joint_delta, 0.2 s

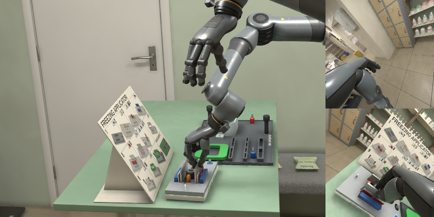R joints 93 31 -104 77 -119 62 -83, 620 -16 86, 2 -3 -100, 96 -28 3, 0, tips 16 39 124, 24 56 125, 6 56 124, -14 42 56. L joints 101 82 -72 83 -106 97 -117, 602 337 462, 0 0 -100, -71 -70 0, 96, tips 17 13 122, 29 -106 123, 6 -107 125, -18 -107 121. Torso joints 759. Camera 682 1517 748, 2 -96 -29, -100 0 -7

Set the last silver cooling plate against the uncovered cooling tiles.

R496496498496496497502500t502514495i499491497m500495498r500500500
